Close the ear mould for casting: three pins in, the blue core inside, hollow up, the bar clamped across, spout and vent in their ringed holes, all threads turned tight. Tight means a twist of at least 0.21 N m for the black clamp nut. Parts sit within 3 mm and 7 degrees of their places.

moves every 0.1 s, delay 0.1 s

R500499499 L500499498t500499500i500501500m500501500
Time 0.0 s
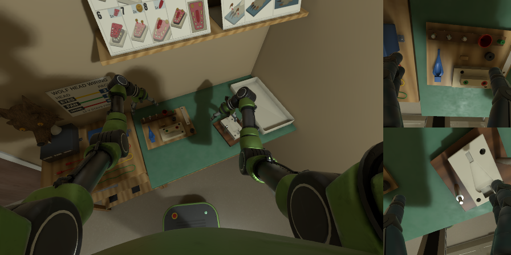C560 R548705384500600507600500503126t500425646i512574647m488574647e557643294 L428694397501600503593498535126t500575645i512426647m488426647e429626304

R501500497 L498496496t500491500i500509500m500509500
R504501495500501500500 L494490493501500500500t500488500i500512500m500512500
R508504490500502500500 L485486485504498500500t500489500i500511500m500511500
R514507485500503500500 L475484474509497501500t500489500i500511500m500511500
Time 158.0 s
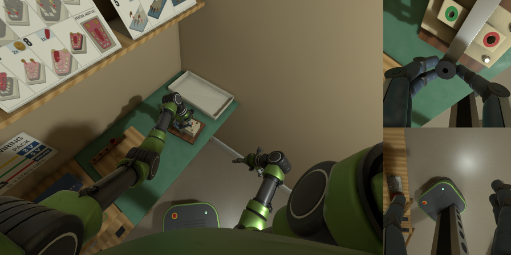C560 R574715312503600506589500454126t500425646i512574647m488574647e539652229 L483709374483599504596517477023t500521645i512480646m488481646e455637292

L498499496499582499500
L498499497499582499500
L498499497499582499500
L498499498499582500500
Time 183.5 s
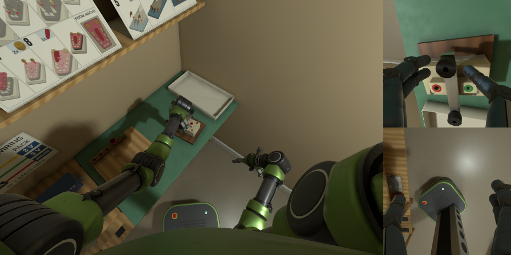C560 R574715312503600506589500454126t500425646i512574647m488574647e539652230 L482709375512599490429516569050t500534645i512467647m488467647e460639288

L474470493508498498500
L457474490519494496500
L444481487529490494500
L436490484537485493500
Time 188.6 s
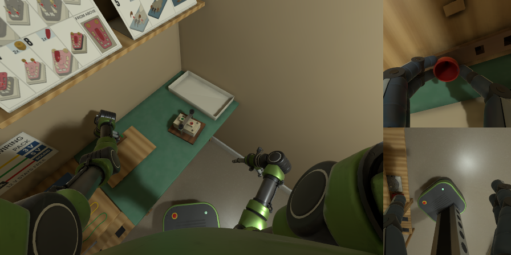C560 R575715312503600506589500454126t500425646i512574647m488574647e540652229 L374727358502600501408502461030t500524645i512478646m488477646e420636291

hold
L501490499
L501481499500499500500
L505466500501498501500
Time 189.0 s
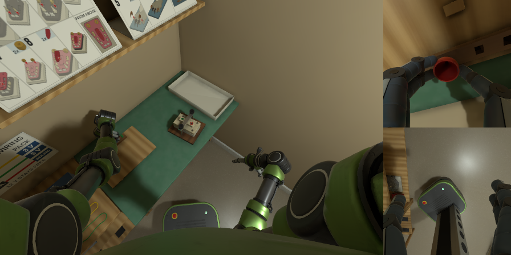C560 R575715312503600506589500454126t500425646i512574647m488574647e540652229 L374726358502600502408502461030t500524645i512477646m488477646e420636291

L513456501503496502500
L530452504511490505500
L547455506519482507500
L557464507526473506500
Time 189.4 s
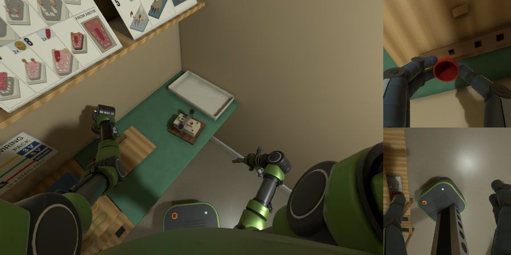C560 R575715312503600506589500454126t500425646i512574647m488574647e540652229 L379714359499600507410502456030t500524645i512477646m488477646e425641285

L558473507529468503500
L555480507530464497500
L553485508528463492500
L552488508524462487500
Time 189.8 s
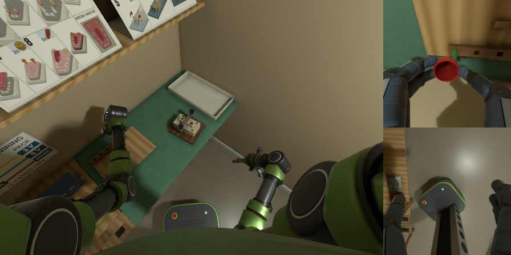C560 R575715312503600506589500454126t500425646i512574647m488574647e539652230 L396705363488593535429517431029t500524645i512478646m488477646e434648273

L553489509520461482500
L554489510515461477500
L556490510511461474500
L557491510507462472500
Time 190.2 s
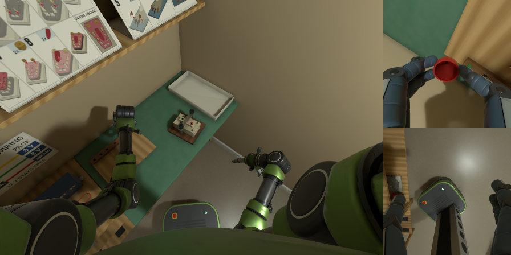C560 R575715312503600506589500454126t500425646i512574647m488574647e540652230 L412702366487586549468543416029t500524645i512478646m488477646e438650268

L557492511506462471500
L556492511505462470500
L556493511504462470500
L556493511503463469500
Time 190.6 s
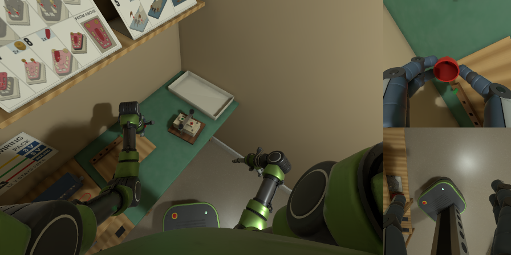C560 R575715312503600506589500454126t500425646i512574647m488574647e539652230 L430699370492586551518552416029t500524645i512478646m488477646e439650270

L557494511502463469500
L557495511502463468500
L557496512501463468500
L557496512498463469500
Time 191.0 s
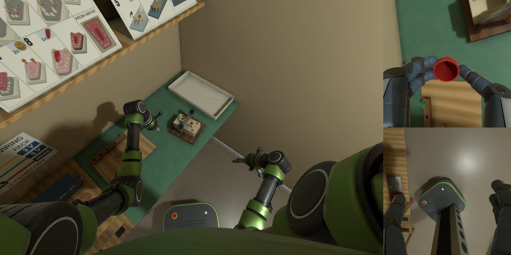C560 R575715312503600506589500454126t500425646i512574647m488574647e539652230 L447698374499586551563541434029t500524645i512478646m488477646e441650271

L556496512495463470500
L555497512489463473500
L553498512483463476500
L552498513477463481500
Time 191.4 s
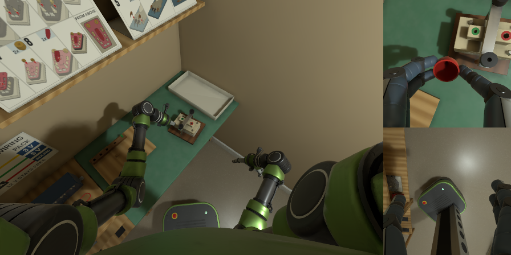C560 R575715312503600506589500454126t500425646i512574647m488574647e539652230 L465697377505588546592513464029t500524645i512478646m488477646e443650271

L552499513472464485500
L555500515469466491500
L558502515468469496500
L560506514473474501500
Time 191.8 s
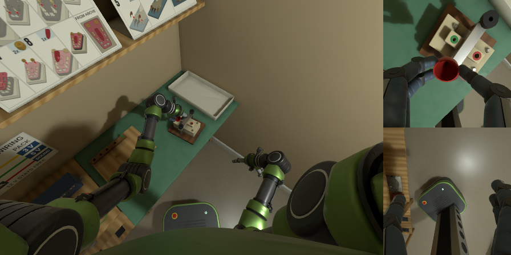C560 R575715312503600506589500454126t500425646i512574647m488574647e540652230 L481697381506598521600494501029t500524645i512478646m488477646e448645282

L556510512479481503500
L542514508487488503500
L526516504
L512512500
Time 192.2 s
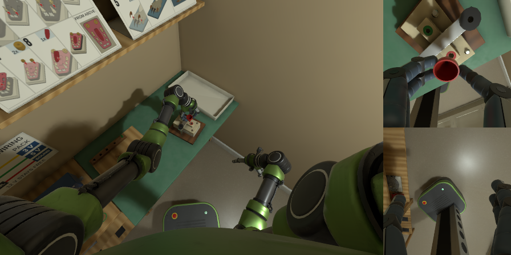C560 R574715312503600506589500454126t500425646i512574647m488574647e539652229 L497701384501600498597499523029t500524645i512478646m488477646e457633297

hold
L500502499
hold
hold
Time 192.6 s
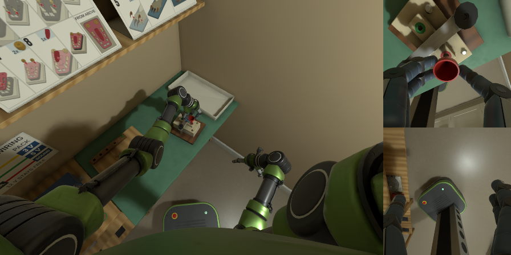C560 R575715312503600506589500454126t500425646i512574647m488574647e539652229 L499704385501600497597500524029t500524645i512478646m488477646e459630300

Lm500507498
hold
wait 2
L498499498
hold
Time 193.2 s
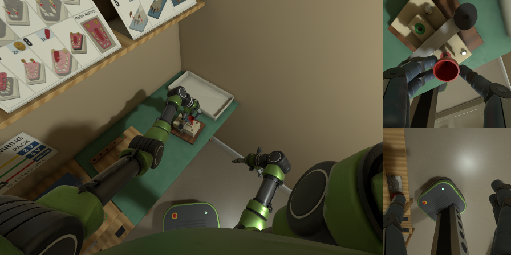C560 R574715312503600506589500454126t500425646i512574647m488574647e539652229 L499704385501600497597500524029t500524645i512478646m488477646e459630300

hold
hold
hold
L499500498499500499500
L499501498
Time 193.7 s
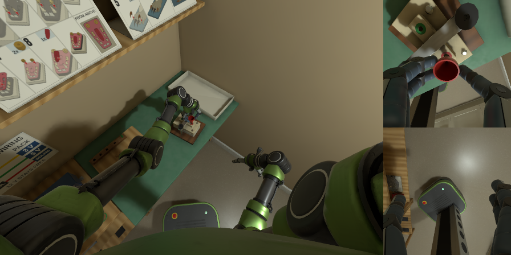C560 R574715312503600506589500454126t500425646i512574647m488574647e539652229 L499704385501600497597500524029t500524645i512478646m488477646e459630300

L499503498
L499504498499500499500
L500505498
L500505499
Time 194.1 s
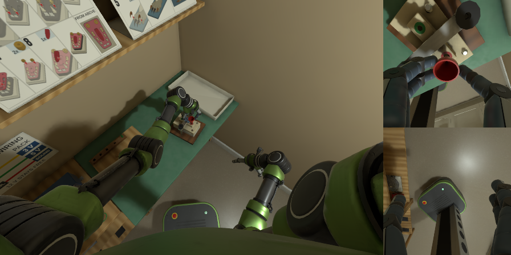C560 R575715312503600506589500454126t500425646i512574647m488574647e539652229 L499705384502600496597499524029t500524645i512478646m488477646e459630301

L500506499
L500506499
L499506498
L499506498
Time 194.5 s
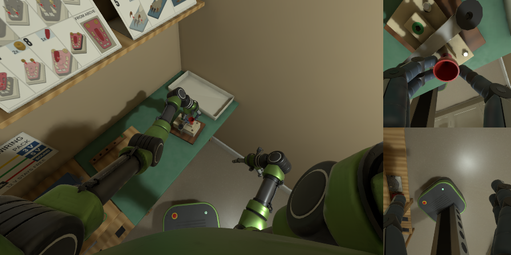C560 R575715312503600506589500454126t500425646i512574647m488574647e539652229 L499707385502600496597499524029t500524645i512478646m488477646e459629302

L499506498
L500506499
L500505499
L500505499
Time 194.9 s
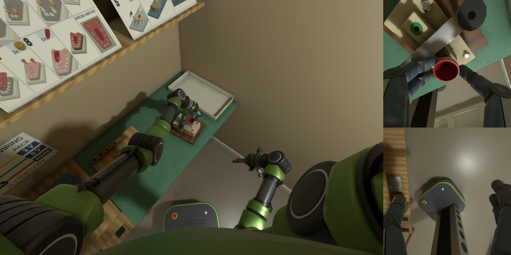C560 R575715312503600506589500454126t500425646i512574647m488574647e539652229 L499709384502600496597499524029t500524645i512478646m488477646e459628302

hold
hold
hold
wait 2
Lt500495499i500505499m500505499
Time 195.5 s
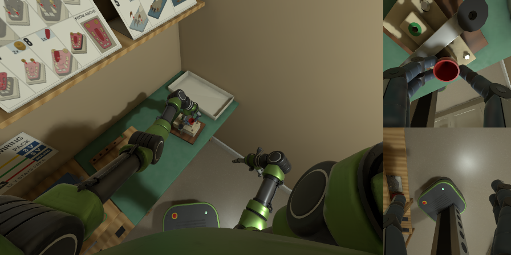C560 R575715312503600506589500454126t500425646i512574647m488574647e539652229 L499710385502600496597499524029t500524645i512478646m488477646e459627303

Lt500498500i500502500m500502500
Lt500501500i500499500m500499500
Lt500502500i500498500m500498500
Lt500503500i500497500m500497500
Lt500504500i500496500m500496500
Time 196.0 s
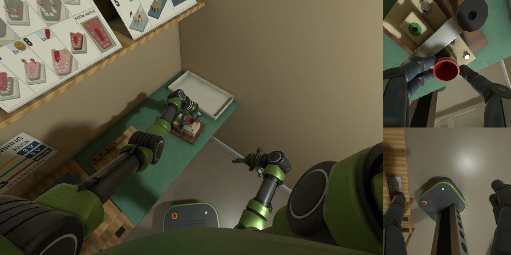C560 R575715312503600506589500454126t500425646i512574647m488574647e539652229 L499710385502600496597499524033t500526645i512476647m488476646e459627303

Lt500507500i500491500m500493500
Li500490500m500494500
Lt500504500i500491500
Li500494500m500498500
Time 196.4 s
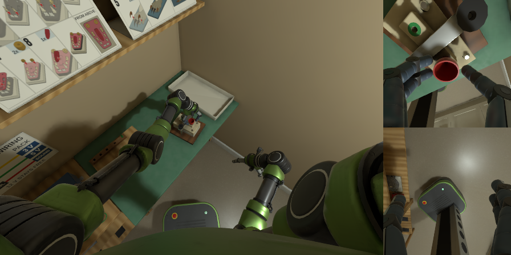C560 R574715312503600506589500454126t500425646i512574647m488574647e539652229 L499710384502600496597499524046t500532645i512469647m488469647e459627303

L499498498
L499491498i500501500m500499500
L497483498501500500500i500503500
L486474497503499499500
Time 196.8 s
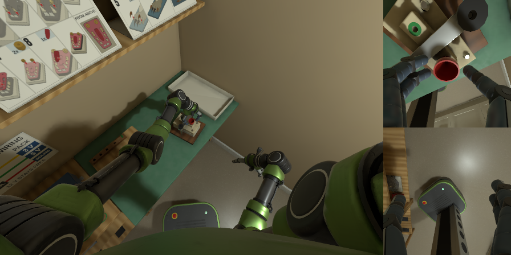C560 R575715312503600506589500454126t500425646i512574647m488574647e539652229 L499710384502600496597499524051t500533645i512464647m488468647e459628303

L472470495508498498500
L455474491517496495500
L442481488527493493500
L432490485535489491500
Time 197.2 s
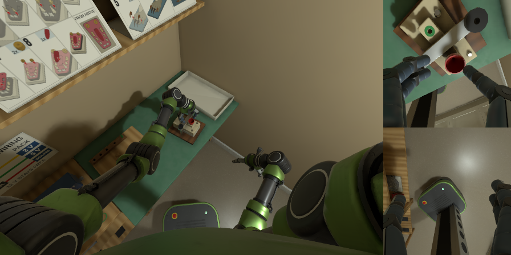C560 R574715312503600506589500454126t500425646i512574647m488574647e539652229 L493702384504600503597495525050t500533645i512466647m488467646e454636294

L427494484539485491500
L421497484534482493500
L416499485525479496500
L413502486515477498500
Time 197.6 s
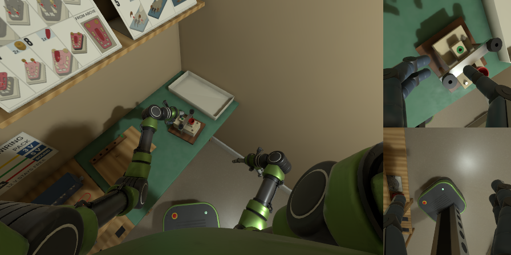C560 R575715312503600506589500454126t500425646i512574647m488574647e540652230 L472700381511591540591475532050t500534645i512466647m488467646e444651267

L412505487507476499500
L412507488503476500500
L412508488501476500500
L412510487499476500500
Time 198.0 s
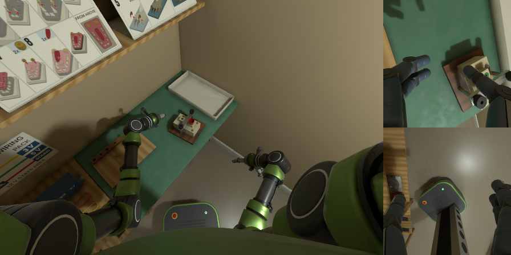C560 R575715312503600506589500454126t500425646i512574647m488574647e540652230 L445700378502585552581468550050t500534645i512466647m488467646e440654254

L412512487497476500500
L415514489488477498500
L418515491478478496500
L422518494468481493500
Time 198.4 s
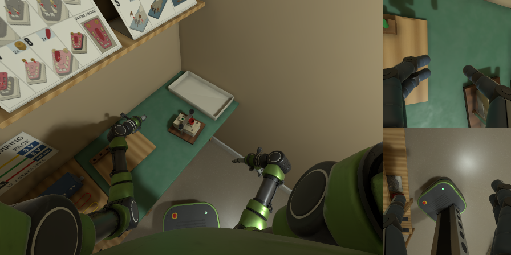C560 R575715312503600506589500454126t500425646i512574647m488574647e540652230 L418704374490587548566469569050t500534645i512466647m488467646e438654253

L427521495462483490500
L436526495464487490500
L446529494470490491500
L462529494480494494500
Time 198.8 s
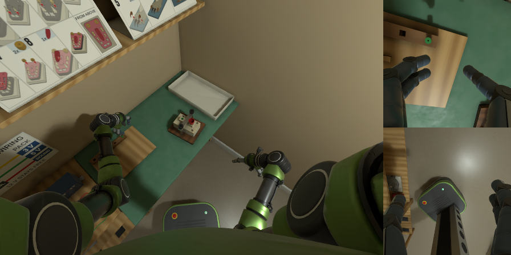C560 R575715312503600506589500454126t500425646i512574647m488574647e540652230 L395711372492599514549492587050t500534645i512466647m488467646e427648272

L477526495489497497500
L490518496495499499500
hold
hold
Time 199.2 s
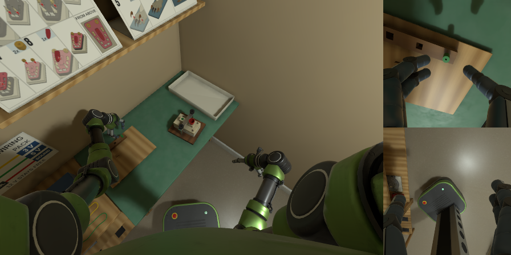C560 R575715312503600506589500454126t500425646i512574647m488574647e540652229 L385720370498600495545505589050t500534645i512466647m488467646e419640283

hold
hold
hold
hold
L501499499
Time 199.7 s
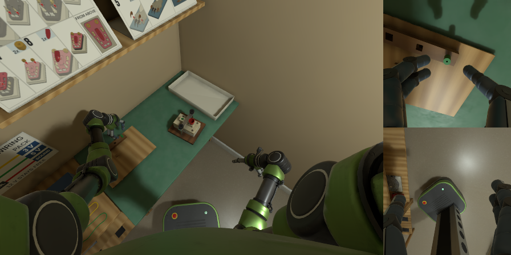C560 R575715312503600506589500454126t500425646i512574647m488574647e540652230 L385721370497600495545506589050t500534645i512466647m488467646e418639284

L502499499
hold
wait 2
L501504499t500498500i500502500m500502500
L501510499t500490500i500511500m500511500
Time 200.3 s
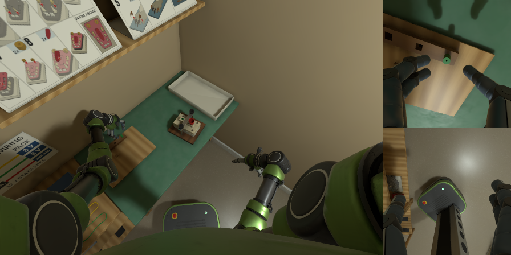C560 R575715312503600506589500454126t500425646i512574647m488574647e540652230 L385721370497600495545506589050t500534645i512466647m488467646e418640284

L502517499t500488500i500512500m500512500
L502521500t500489500i500512500m500512500
L501521500t500498500i500502500m500502500
L501518499t500496499i500504499m500503499
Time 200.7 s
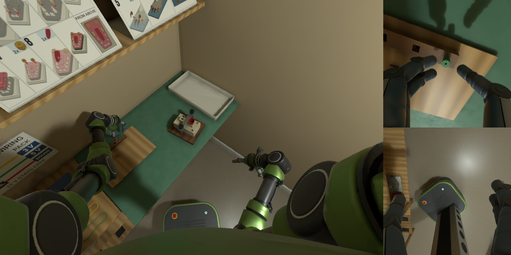C560 R575715312503600506589500454126t500425646i512574647m488574647e540652230 L385726370498600495545506589027t500522645i512478647m488478647e417638286

L500511499t500499500i500501500m500501500
Lt500496499i500504499m500504499
hold
Lt500500501i500501500m500500501
